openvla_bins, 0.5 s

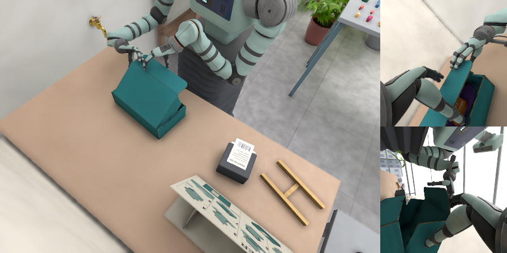R -239 -268 951, 23 96 -13, 68 -26 -69, 81, tips 12 -6 105, 18 89 103, 4 85 106. L -141 -251 906, -30 57 76, 88 -14 45, 81, tips 13 11 103, 18 -89 104, 4 -90 105. Base. Camera 1645, 6 -51 -86

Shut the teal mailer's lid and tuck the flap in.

80 131 97 221 109 152 250 128 128 128 127 125 130 128 128 128 127 133 137 129 128 127 255 128 128 128 128 128 128 128 128 128 128 128 128
